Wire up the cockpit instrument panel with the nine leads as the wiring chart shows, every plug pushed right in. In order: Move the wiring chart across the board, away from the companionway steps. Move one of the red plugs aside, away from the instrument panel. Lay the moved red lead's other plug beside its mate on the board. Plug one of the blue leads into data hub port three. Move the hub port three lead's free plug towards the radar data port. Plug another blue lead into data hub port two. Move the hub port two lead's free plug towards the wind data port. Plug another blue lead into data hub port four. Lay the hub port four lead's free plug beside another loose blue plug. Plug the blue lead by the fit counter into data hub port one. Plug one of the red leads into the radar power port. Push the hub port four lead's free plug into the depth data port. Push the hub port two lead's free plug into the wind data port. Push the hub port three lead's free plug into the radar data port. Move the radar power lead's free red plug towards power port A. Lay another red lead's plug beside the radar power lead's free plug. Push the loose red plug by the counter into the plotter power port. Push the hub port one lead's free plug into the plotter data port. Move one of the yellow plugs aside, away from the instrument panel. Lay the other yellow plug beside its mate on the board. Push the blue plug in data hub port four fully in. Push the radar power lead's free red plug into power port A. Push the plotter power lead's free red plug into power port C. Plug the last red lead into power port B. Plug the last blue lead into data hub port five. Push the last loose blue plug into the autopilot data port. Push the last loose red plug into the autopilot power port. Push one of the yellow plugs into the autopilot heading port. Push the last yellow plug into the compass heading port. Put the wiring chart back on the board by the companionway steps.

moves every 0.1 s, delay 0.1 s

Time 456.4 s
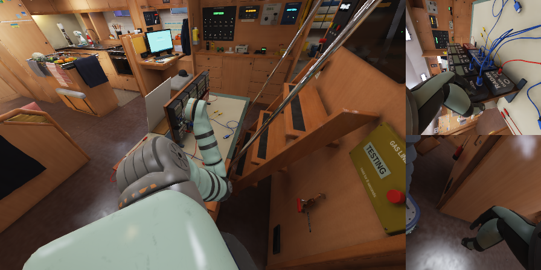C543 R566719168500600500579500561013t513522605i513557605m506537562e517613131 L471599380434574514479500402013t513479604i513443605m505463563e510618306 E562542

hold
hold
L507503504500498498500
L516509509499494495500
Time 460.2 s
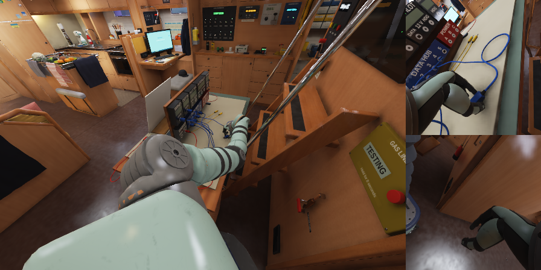C543 R565719168500600500579500561013t513522605i513557605m506537562e517613131 L535656412496600497552500415009t513475604i513444605m505463562e522599325 E562542

Lt501488496m500500497
Lt501489497
Lm500500497
Li501512496
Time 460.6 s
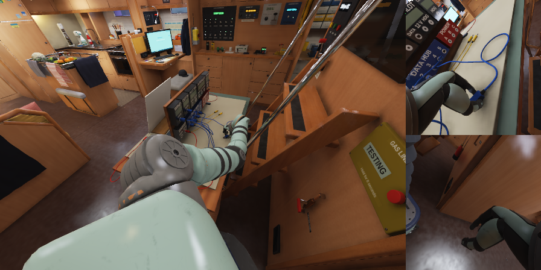C543 R565719168500600500579500561013t513522605i513557605m506537562e517613131 L535656412496600497552500415004t513472603i514448604m505463558e522599325 E562542

Lt501488496i502513496m500500498
Lm500500498
hold
L499499500m500500498
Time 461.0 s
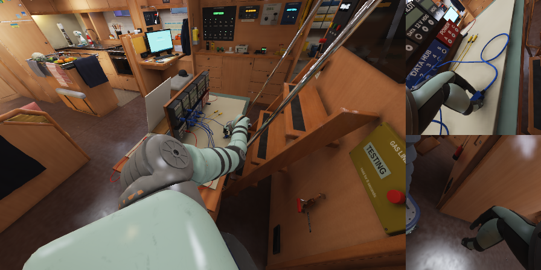C543 R565719168500600500579500561013t513522605i513557605m506537562e517613131 L535656412496600497552500415003t513471603i514448604m505463555e522599325 E562542

L498496500
L497494501500501500500
L494492504501505500500
L490490506501510500500
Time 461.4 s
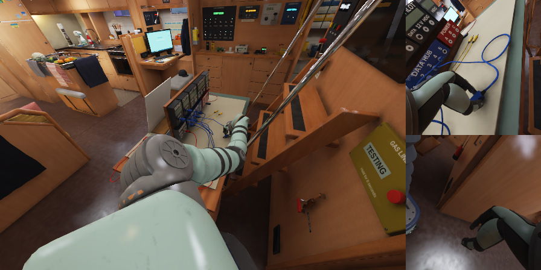C543 R565719168500600500579500561013t513522605i513557605m506537562e517613131 L534655412496600497552500415003t513472603i514448604m505463554e522599324 E562542

L487492509500515500500
L485495512500520500500
L483497514500523500500
L483498514500523500500
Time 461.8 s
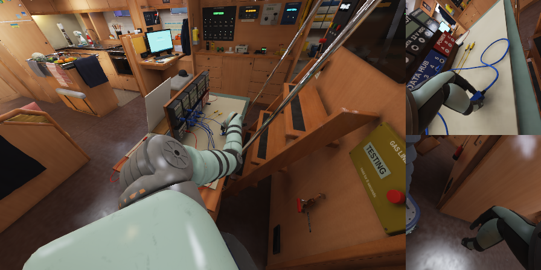C543 R565719168500600500579500561013t513522605i513557605m506537562e517613131 L529652416495600498532500405003t513472603i514448604m505463553e519603324 E562542

L485499512500520500500
L486501511500517500500
L489504508500511499500
L492505505500506499500
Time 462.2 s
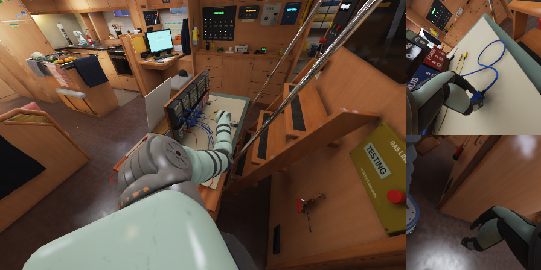C543 R566719168500600500579500561013t513522605i513557605m506537562e517613131 L523653422494600500501500400003t513472603i514448604m505463553e512605327 E562542

L495504503
L498503502
hold
hold
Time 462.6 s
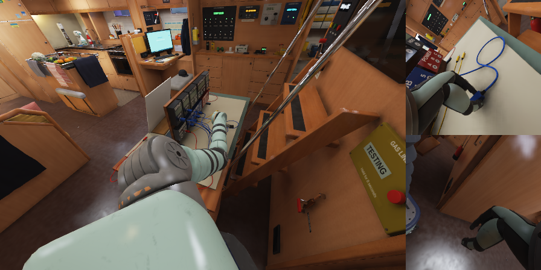C543 R566719168500600500579500561013t513522605i513557605m506537562e517613131 L521656424495600500496500400003t513472603i514448604m505463553e509606329 E562542

hold
Lt501494498i500506498
Lt501500500i500501500
Lt500501500i500499500
Lt500501500i501498500
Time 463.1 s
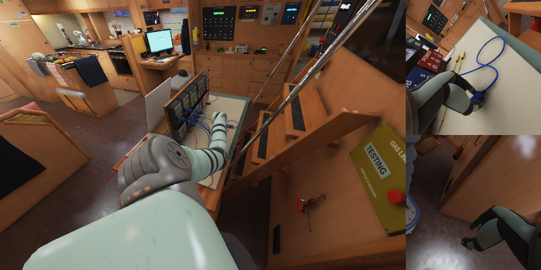C543 R565719168500600500579500561013t513522605i513557605m506537562e517613131 L521656424495600500496500400004t513472603i514448605m505463553e508606329 E562542

Lt500501500
hold
L499495499500500501500
L500489499500500502500
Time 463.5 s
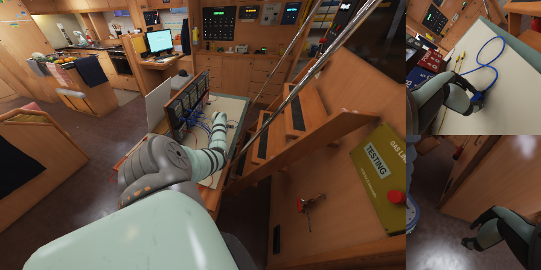C543 R565719168500600500579500561013t513522605i513557605m506537562e517613131 L521656424495600500496500400007t513474604i515446605m505463553e508606329 E562542

L501485500501500507500
L502486500501500514500t500502500m500500501
L503490499500500520500t500503500i499499500m500501505
L504494499501500524500t500503501i499498501m500500505
